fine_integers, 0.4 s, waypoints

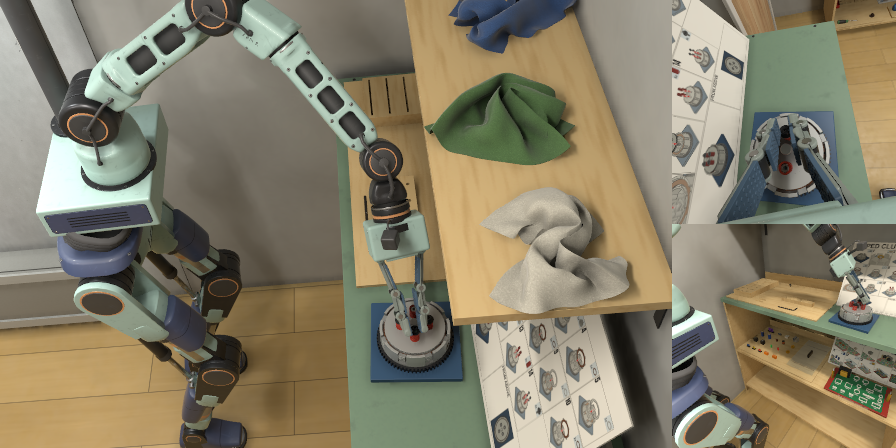R 555 -398 965, 9 -62 -78, -99 -14 0, 15. Base. Camera 477 -1106 2109, -2 63 -77, 99 -8 -9
55531,-39802,96522,19717,-17074,7001,1459,0,0,0

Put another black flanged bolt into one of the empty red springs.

55525,-39783,97694,22373,-16481,6015,1462,-16,5,0
